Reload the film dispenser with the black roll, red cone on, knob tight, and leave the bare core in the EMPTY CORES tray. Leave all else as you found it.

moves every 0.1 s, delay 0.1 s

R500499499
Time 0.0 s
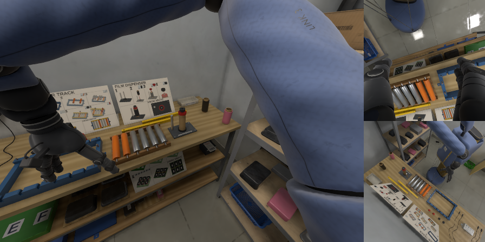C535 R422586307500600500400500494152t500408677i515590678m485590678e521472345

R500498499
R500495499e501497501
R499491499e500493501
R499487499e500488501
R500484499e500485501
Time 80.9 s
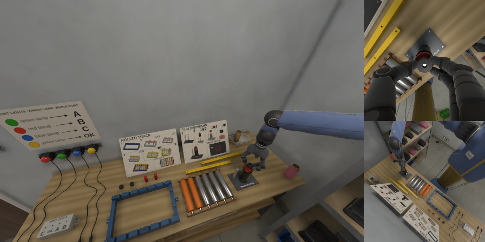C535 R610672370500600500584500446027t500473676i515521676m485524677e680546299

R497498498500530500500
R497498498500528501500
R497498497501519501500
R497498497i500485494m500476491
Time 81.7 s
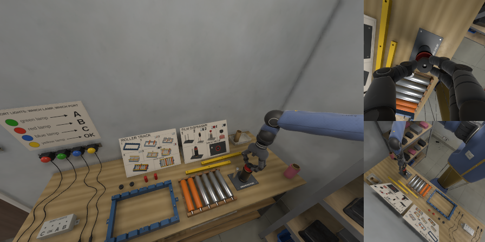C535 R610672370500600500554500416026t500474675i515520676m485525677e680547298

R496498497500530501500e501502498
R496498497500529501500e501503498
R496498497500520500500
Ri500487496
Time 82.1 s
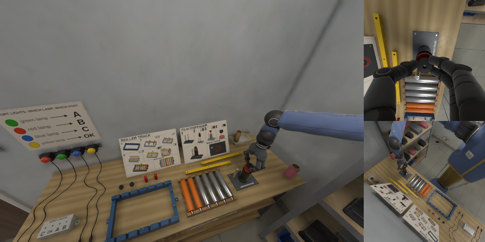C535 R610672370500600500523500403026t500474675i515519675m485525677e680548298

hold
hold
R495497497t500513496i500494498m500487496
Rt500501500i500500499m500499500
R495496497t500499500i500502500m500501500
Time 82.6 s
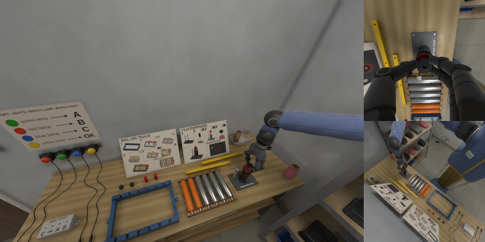C535 R610672369501600500518500402027t500473676i515518676m485525677e680548298

R494495498t500498500i500503500m500502500
R495488498t500498499i500504500m500503500
R495480498t500493499i500512500m500508500
R495469497t500483500i500522500m500516500
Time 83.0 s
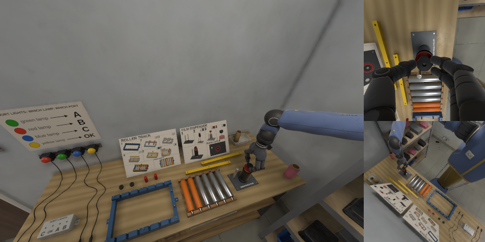C535 R609668369500600500516500401037t500468676i515525676m485529678e681547297

R496462495t500477501i500528502m500523501
R494459491t500480501i500523502m500521501
R491460487i500513501m500514500e503489492
R486465481e502483493
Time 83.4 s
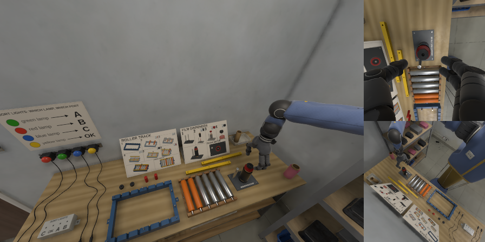C535 R607653366500600501515501401086t500444677i515553678m485553679e683544294

R482473477e501482494
R483484478i500501500
R487492484
R493497491
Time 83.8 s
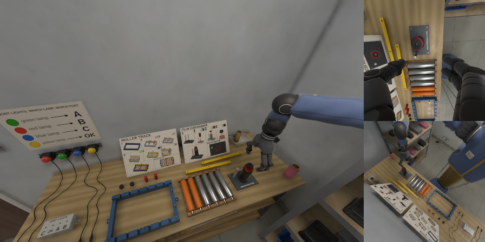C535 R602645359501600501515501401089t500443677i515555678m485555678e683538293

R497499496
hold
hold
hold
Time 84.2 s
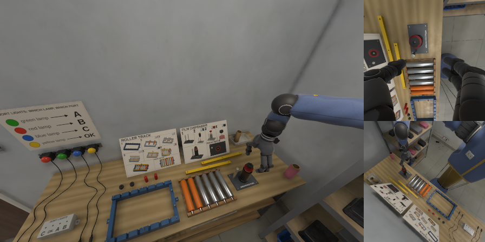C535 R601645358500600500515500401090t500443677i515555678m485556678e682538293

hold
R498498499
R498498498
hold
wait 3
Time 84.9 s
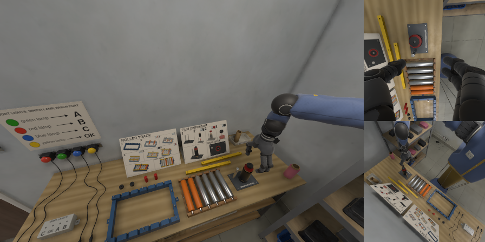C535 R601645358500600500515500401090t500443677i515555678m485556678e682538293

hold
hold
hold
hold
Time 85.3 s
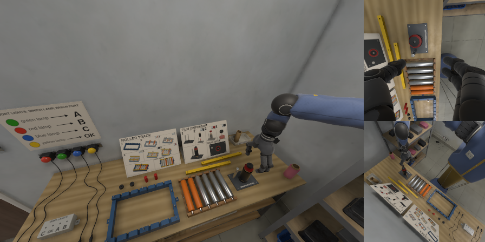C535 R601645358500600500515500401090t500443677i515555678m485556678e682538293

done
